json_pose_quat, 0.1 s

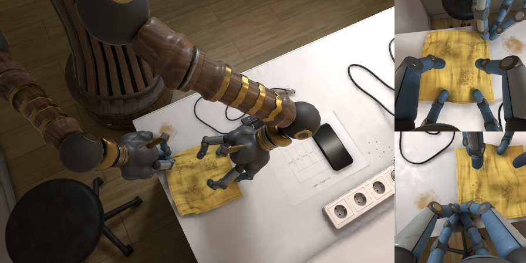R 666 254 773, -11 53 -84, 81 -44 -38, 7, tips 0 -14 179, 14 0 179, -2 13 179, -14 0 179. L 710 404 788, 14 -55 -82, -54 -74 40, 92, tips 0 57 179, 57 0 179, 0 -54 178, -55 1 179. Camera 837 293 1496, -32 9 -94, 11 99 6
{"right": {"position": [0.666, 0.254, 0.773], "rotation": [0.272, -0.844, -0.456, -0.083], "gripper": 0.007, "thumb": [0.000, -0.014, 0.179], "index": [0.014, 0.000, 0.179], "middle": [-0.002, 0.013, 0.179], "ring": [-0.014, 0.000, 0.179]}, "left": {"position": [0.710, 0.404, 0.788], "rotation": [0.259, 0.920, -0.255, 0.146], "gripper": 0.092, "thumb": [0.000, 0.057, 0.179], "index": [0.057, 0.000, 0.179], "middle": [0.000, -0.054, 0.178], "ring": [-0.055, 0.001, 0.179]}}

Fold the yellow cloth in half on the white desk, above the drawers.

{"right": {"position": [0.664, 0.256, 0.766], "rotation": [0.273, -0.844, -0.455, -0.080], "gripper": 0.018, "thumb": [0.000, -0.013, 0.179], "index": [0.014, 0.000, 0.178], "middle": [-0.004, 0.024, 0.184], "ring": [-0.023, 0.003, 0.183]}, "left": {"position": [0.710, 0.405, 0.785], "rotation": [0.259, 0.921, -0.251, 0.147], "gripper": 0.105, "index": [0.056, 0.000, 0.179], "middle": [-0.004, -0.067, 0.180], "ring": [-0.066, -0.006, 0.180]}}
